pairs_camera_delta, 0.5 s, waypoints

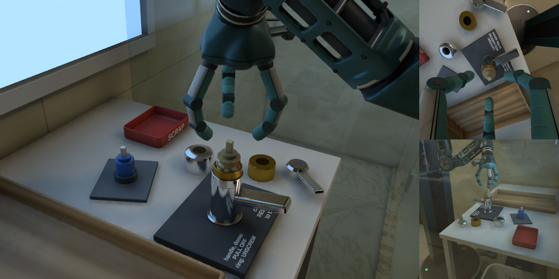R 30 -24 530, -4 86 51, 6 52 -85, 64, tips 0 -40 152, 35 20 152, -35 20 152. Base. Camera 434, 4 -86 -51

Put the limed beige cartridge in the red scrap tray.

position x=-1 y=+35 z=+21 grip=-13 thumb thumb_x=+0 thumb_y=+8 thumb_z=+0 index index_x=-6 index_y=-3 index_z=+0 middle middle_x=+6 middle_y=-3 middle_z=+0
